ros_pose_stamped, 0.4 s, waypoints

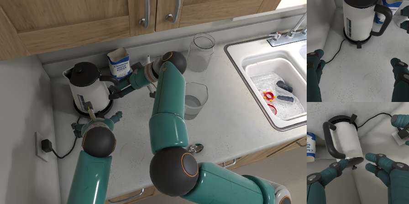R 580 -358 266, 71 23 -67, -5 96 27, 33, tips 0 -28 144, 12 22 145, -12 22 145. L 577 -222 236, 47 -41 -78, -64 -76 1, 126, tips 0 75 145, 12 -74 147, -12 -74 147. Camera 302 -31 882, 20 -46 -86, -88 -47 4
right_pose: {position: {x: 0.5802, y: -0.3579, z: 0.2664}, orientation: {x: 0.029, y: 0.913, z: 0.137, w: 0.382}}
right_gripper: {position: 0.0333}
right_thumb: {thumb_x: 0.0000, thumb_y: -0.0282, thumb_z: 0.1441}
right_index: {index_x: 0.0115, index_y: 0.0223, index_z: 0.1451}
right_middle: {middle_x: -0.0115, middle_y: 0.0223, middle_z: 0.1451}
left_pose: {position: {x: 0.5773, y: -0.2222, z: 0.2355}, orientation: {x: 0.887, y: -0.323, z: 0.310, w: 0.117}}
left_gripper: {position: 0.1261}
left_thumb: {thumb_x: 0.0000, thumb_y: 0.0751, thumb_z: 0.1454}
left_index: {index_x: 0.0115, index_y: -0.0740, index_z: 0.1465}
left_middle: {middle_x: -0.0115, middle_y: -0.0741, middle_z: 0.1465}

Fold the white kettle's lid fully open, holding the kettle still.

right_pose: {position: {x: 0.7187, y: -0.3748, z: 0.2590}, orientation: {x: 0.033, y: 0.884, z: 0.157, w: 0.439}}
right_gripper: {position: 0.0397}
right_thumb: {thumb_x: 0.0000, thumb_y: -0.0292, thumb_z: 0.1451}
right_index: {index_x: 0.0115, index_y: 0.0283, index_z: 0.1461}
right_middle: {middle_x: -0.0115, middle_y: 0.0283, middle_z: 0.1461}
left_pose: {position: {x: 0.6574, y: -0.2920, z: 0.1387}, orientation: {x: 0.788, y: -0.303, z: 0.501, w: 0.192}}
